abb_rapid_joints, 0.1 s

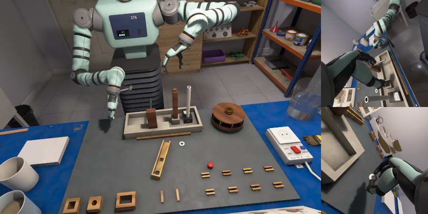R joints 37 21 -45 105 30 -118 88, 497 -109 79, 12 -30 -95, 99 -3 14, 10, tips 14 23 91, 15 54 91, 5 37 56. L joints 60 81 -43 120 125 -71 -1, 425 201 271, 0 0 -100, -33 94 0, 56, tips 13 -5 105, 18 -74 105, 4 -73 105. Torso joints 253. Base. Camera 1110 124 650, -75 0 -66, 7 100 -7
T_ROB_R: MoveAbsJ [37.0,20.6,-44.7,105.2,30.3,-118.4,88.2], vmax, fine, tool0;
T_ROB_R: g_MoveTo 9.5;
T_ROB_R: Set_thumb [13.8,23.4,90.5];
T_ROB_R: Set_index [14.9,54.3,91.4];
T_ROB_R: Set_middle [5.3,36.8,56.1];
T_ROB_L: MoveAbsJ [59.5,80.7,-43.3,119.5,125.2,-70.7,-1.3], vmax, fine, tool0;
T_ROB_L: g_MoveTo 56.4;
T_ROB_L: Set_thumb [12.5,-4.7,104.9];
T_ROB_L: Set_index [18.1,-74.0,104.9];
T_ROB_L: Set_middle [3.6,-73.4,105.5];
Set_torso [253.4];
Set_base [0.0,0.0,0.0];

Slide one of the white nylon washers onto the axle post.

T_ROB_R: MoveAbsJ [40.2,21.6,-56.1,110.0,26.5,-118.7,81.9], vmax, fine, tool0;
T_ROB_R: g_MoveTo 0.0;
T_ROB_R: Set_thumb [13.7,26.0,89.3];
T_ROB_R: Set_index [15.5,50.5,89.7];
T_ROB_R: Set_middle [5.2,36.7,56.7];
T_ROB_L: MoveAbsJ [59.5,80.6,-43.3,119.5,125.1,-70.7,-1.3], vmax, fine, tool0;
T_ROB_L: Set_thumb [12.4,-4.2,104.7];
T_ROB_L: Set_index [18.2,-73.8,104.8];
T_ROB_L: Set_middle [3.6,-73.2,105.4];
